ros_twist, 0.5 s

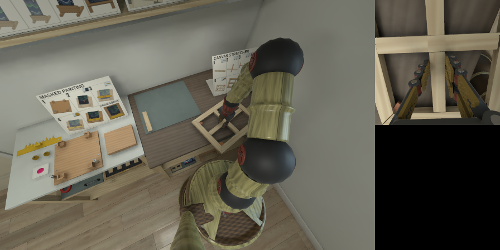R 452 -173 31, 2 -4 -100, -90 -44 0, 29. Base. Camera 40 175 912, 46 -10 -88, -22 -98 0

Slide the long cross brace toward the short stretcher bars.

twist: {linear: {x: 0.000, y: 0.001, z: -0.011}, angular: {x: 0.03, y: 0.02, z: 0.01}}
gripper: {position: 0.018}
cmd_vel: {linear: {x: 0.000, y: 0.000}, angular: {z: 0.000}}
